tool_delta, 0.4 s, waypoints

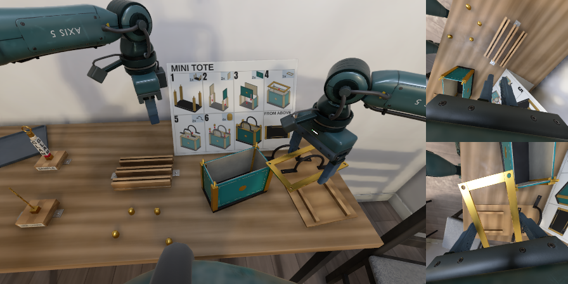R 223 369 317, 0 100 0, -42 0 91, 89. L -148 301 412, 0 100 0, -39 0 92, 17. Base. Head -9 43. Camera 524, 0 69 73, 100 0 0

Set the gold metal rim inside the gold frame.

R616581486500500503491 L500500500 B500500500 E500500
